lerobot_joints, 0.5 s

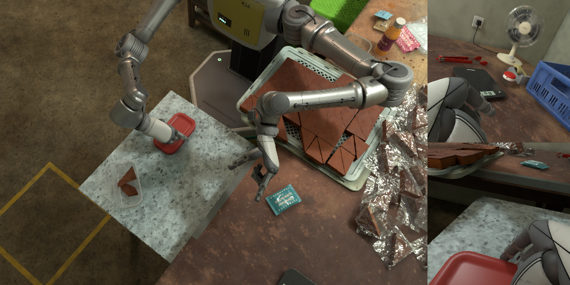R joints 60 17 -34 82 93 -95 -14, 577 58 21, -47 0 -88, 1 100 0, 64, tips 10 -4 134, 17 104 136, 7 47 76, -11 44 67. L joints 88 91 -74 118 -134 75 -30, 658 401 234, 79 -21 -58, -26 -97 0, 72, tips 9 10 133, 16 -111 135, 7 -47 80, -11 -44 71. Torso joints 453. Camera 995 508 1219, -35 -23 -91, -59 80 2
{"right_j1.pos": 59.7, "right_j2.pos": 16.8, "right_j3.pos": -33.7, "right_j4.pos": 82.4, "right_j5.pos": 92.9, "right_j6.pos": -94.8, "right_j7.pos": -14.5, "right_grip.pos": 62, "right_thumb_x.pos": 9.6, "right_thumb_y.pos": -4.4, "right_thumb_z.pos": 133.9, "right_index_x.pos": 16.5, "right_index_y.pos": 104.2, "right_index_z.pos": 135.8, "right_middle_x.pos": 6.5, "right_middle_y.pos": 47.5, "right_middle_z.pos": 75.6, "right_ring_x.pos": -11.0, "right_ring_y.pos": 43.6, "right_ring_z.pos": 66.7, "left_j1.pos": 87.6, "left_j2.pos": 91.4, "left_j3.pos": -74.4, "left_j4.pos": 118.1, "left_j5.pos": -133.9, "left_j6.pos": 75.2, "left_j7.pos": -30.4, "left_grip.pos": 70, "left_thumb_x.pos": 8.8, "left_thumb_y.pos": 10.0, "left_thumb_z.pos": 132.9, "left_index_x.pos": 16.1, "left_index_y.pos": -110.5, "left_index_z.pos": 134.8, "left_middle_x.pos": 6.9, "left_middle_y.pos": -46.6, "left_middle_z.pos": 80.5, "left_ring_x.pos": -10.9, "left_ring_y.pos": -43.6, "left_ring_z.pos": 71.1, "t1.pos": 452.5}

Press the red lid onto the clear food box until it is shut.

{"right_j1.pos": 60.5, "right_j2.pos": 17.1, "right_j3.pos": -33.2, "right_j4.pos": 82.9, "right_j5.pos": 93.6, "right_j6.pos": -95.4, "right_j7.pos": -13.5, "right_grip.pos": 47, "right_thumb_x.pos": 9.6, "right_thumb_y.pos": 11.2, "right_thumb_z.pos": 135.9, "right_index_x.pos": 16.5, "right_index_y.pos": 89.1, "right_index_z.pos": 137.7, "right_middle_x.pos": 6.5, "right_middle_y.pos": 47.5, "right_middle_z.pos": 69.8, "right_ring_x.pos": -11.0, "right_ring_y.pos": 44.7, "right_ring_z.pos": 61.4, "left_j1.pos": 87.6, "left_j2.pos": 91.5, "left_j3.pos": -74.4, "left_j4.pos": 118.1, "left_j5.pos": -133.9, "left_j6.pos": 75.3, "left_j7.pos": -30.4, "left_grip.pos": 70, "left_thumb_x.pos": 8.4, "left_thumb_y.pos": 9.5, "left_thumb_z.pos": 133.2, "left_index_x.pos": 16.1, "left_index_y.pos": -111.7, "left_index_z.pos": 134.6, "left_middle_x.pos": 6.9, "left_middle_y.pos": -47.0, "left_middle_z.pos": 80.0, "left_ring_x.pos": -10.9, "left_ring_y.pos": -43.6, "left_ring_z.pos": 70.7, "t1.pos": 452.6}
